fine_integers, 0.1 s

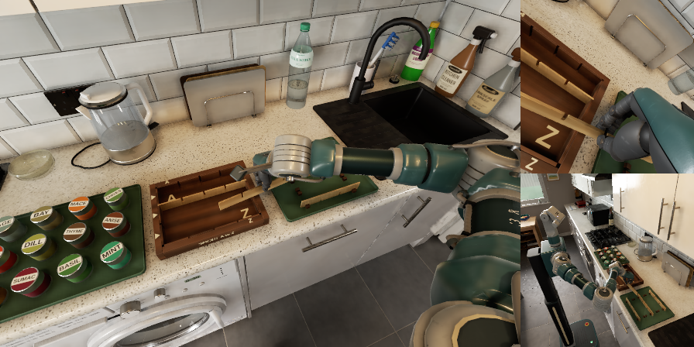R 507 -180 994, -2 0 -100, 100 1 -2, 0, tips 14 39 124, 24 53 126, 6 55 125, -10 43 57, -22 42 52. Base. Head -20 49. Camera 127 -32 1507, 62 -22 -75, -34 -94 0
50674,-17966,99378,-22049,-22188,154,0,1446,3885,12422,2425,5260,12601,606,5504,12519,-1010,4283,5704,-2218,4155,5169,0,0,0,-3503,8485

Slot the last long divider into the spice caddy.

50873,-12325,99318,-22058,-22200,69,0,1543,4635,12197,2319,4864,12466,639,5129,12364,-1016,4290,5708,-2133,4109,5110,-1,20,2,-3500,8484
